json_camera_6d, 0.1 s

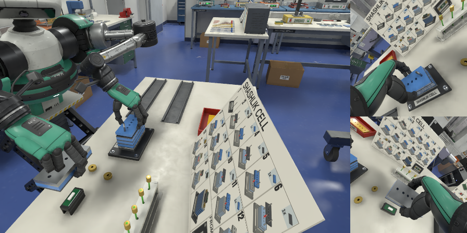R -242 112 467, 0 84 54, 97 12 -19, 50, tips 17 12 124, 25 78 125, 6 78 126, -10 43 56, -22 42 51. L -151 22 714, 0 81 58, -97 -13 19, 51, tips 14 -12 124, 24 -78 125, 6 -78 125, -10 -43 56, -22 -42 51. Base. Camera 496, 0 -84 -54
{"right": {"position": [-0.242, 0.112, 0.467], "rotation": [0.224, -0.530, 0.818, 0.975, 0.120, -0.189], "gripper": 0.050, "thumb": [0.017, 0.012, 0.124], "index": [0.025, 0.078, 0.125], "middle": [0.006, 0.078, 0.126], "ring": [-0.010, 0.043, 0.056], "little": [-0.022, 0.042, 0.051]}, "left": {"position": [-0.151, 0.022, 0.714], "rotation": [-0.226, 0.567, -0.792, -0.974, -0.128, 0.186], "gripper": 0.051, "thumb": [0.014, -0.012, 0.124], "index": [0.024, -0.078, 0.125], "middle": [0.006, -0.078, 0.125], "ring": [-0.010, -0.043, 0.056], "little": [-0.022, -0.042, 0.051]}, "base": [0.000, 0.000, 0.000]}

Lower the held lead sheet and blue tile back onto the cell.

{"right": {"position": [-0.243, 0.110, 0.466], "rotation": [0.224, -0.529, 0.819, 0.975, 0.120, -0.189], "gripper": 0.036, "thumb": [0.018, 0.035, 0.120], "index": [0.023, 0.066, 0.123], "middle": [0.006, 0.067, 0.123], "ring": [-0.010, 0.043, 0.056], "little": [-0.021, 0.042, 0.051]}, "left": {"position": [-0.151, 0.025, 0.716], "rotation": [-0.226, 0.565, -0.793, -0.974, -0.126, 0.187], "gripper": 0.037, "thumb": [0.015, -0.027, 0.122], "index": [0.023, -0.069, 0.124], "middle": [0.006, -0.071, 0.124], "ring": [-0.010, -0.043, 0.056], "little": [-0.021, -0.041, 0.051]}, "base": [0.000, 0.000, 0.000]}
